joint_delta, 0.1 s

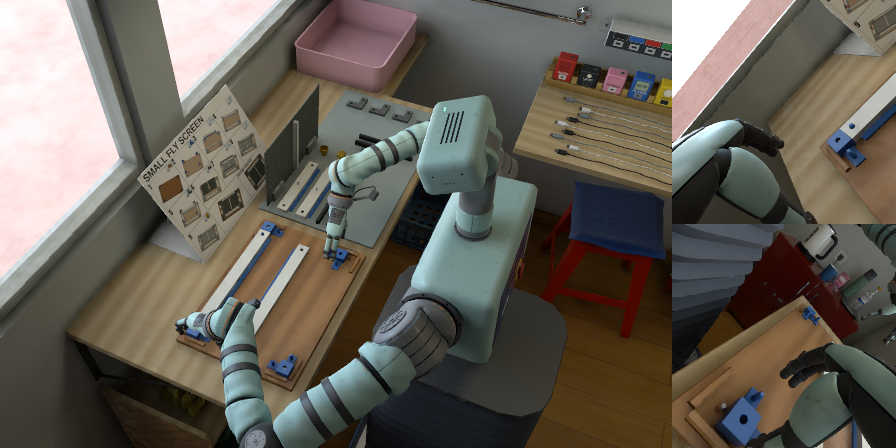R joints 40 60 -52 112 109 -67 -30, 374 -157 73, 0 0 -100, -6 100 0, 66, tips 12 0 104, 18 78 105, 3 78 105. L joints 44 64 -49 114 54 -76 84, 516 252 130, 10 -1 -99, -99 0 -10, 81, tips 13 10 103, 18 -89 104, 3 -90 105. Torso joints 288. Base. Camera -80 824 1384, 28 -60 -75, -91 -42 0

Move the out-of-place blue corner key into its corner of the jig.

R493497498489512494471501t500500500i500500500m500500500 B500500500
